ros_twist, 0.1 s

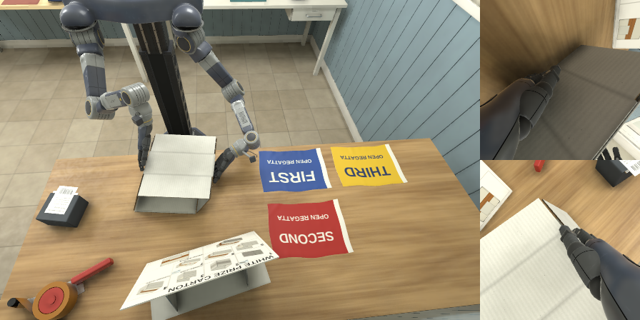R 549 112 1004, 18 64 -75, 40 -74 -54, 30, tips 55 104 74, 27 144 97, 5 153 101, -17 144 98, -40 123 85. L 550 256 912, 23 -92 32, -38 22 90, 28, tips 55 -104 74, 26 -141 100, 4 -153 102, -18 -145 98, -40 -124 84. Base. Camera 1059 351 1745, -54 6 -84, 6 100 3

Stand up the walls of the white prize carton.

right_twist: {linear: {x: -0.004, y: 0.049, z: -0.015}, angular: {x: 0.00, y: 0.00, z: 0.00}}
right_gripper: {position: 0.030}
right_thumb: {thumb_x: 0.000, thumb_y: 0.000, thumb_z: 0.000}
right_index: {index_x: 0.000, index_y: 0.000, index_z: 0.000}
right_middle: {middle_x: 0.000, middle_y: 0.000, middle_z: 0.000}
right_ring: {ring_x: 0.000, ring_y: 0.000, ring_z: 0.000}
right_little: {little_x: 0.000, little_y: 0.000, little_z: 0.000}
left_twist: {linear: {x: 0.005, y: 0.025, z: -0.007}, angular: {x: -0.16, y: -0.01, z: 0.00}}
left_gripper: {position: 0.028}
left_thumb: {thumb_x: 0.000, thumb_y: 0.000, thumb_z: 0.000}
left_index: {index_x: 0.000, index_y: 0.000, index_z: 0.000}
left_middle: {middle_x: 0.000, middle_y: 0.000, middle_z: 0.000}
left_ring: {ring_x: 0.000, ring_y: 0.000, ring_z: 0.000}
left_little: {little_x: 0.000, little_y: 0.000, little_z: 0.000}
cmd_vel: {linear: {x: 0.000, y: 0.000}, angular: {z: 0.00}}
